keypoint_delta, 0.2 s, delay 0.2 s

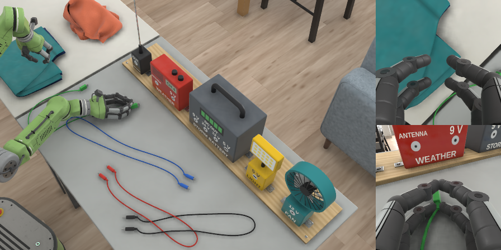R -228 1303 993, 92 27 28, 29 0 -96, 0, tips 18 -4 147, 18 6 148, -18 7 147, -18 -9 146. L -565 1210 1157, 4 96 26, 99 0 -17, 20, tips 18 18 147, 18 -18 146, -18 -18 146, -18 18 146. Base. Camera 1331, 0 82 57, 100 0 0

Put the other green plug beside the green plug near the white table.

R499466492503492501503493501t500522487i500466477m500467479r500531481 L500500500t500500499i500500500m500500500r500500500
